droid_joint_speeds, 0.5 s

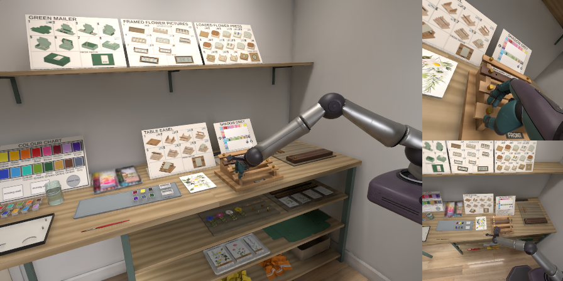R joints -47 63 8 64 -80 56 122, 611 438 80, 35 0 -94, 88 -33 33, 24, tips 15 27 124, 24 66 125, 7 65 124, -10 41 65, -22 39 59. Torso joints 690. Base. Camera -350 997 580, 88 -38 -27, -40 -91 -4

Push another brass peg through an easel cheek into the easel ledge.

[0.16, -0.33, 0.02, 0.30, 0.08, -0.10, -0.14, 0.75, 0.001, -0.002, 0.001, 0.000, 0.001, 0.001, -0.001, -0.002, 0.001, 0.000, -0.001, 0.001, 0.000, 0.000, 0.002, 0.000, 0.000, 0.000, 0.000]
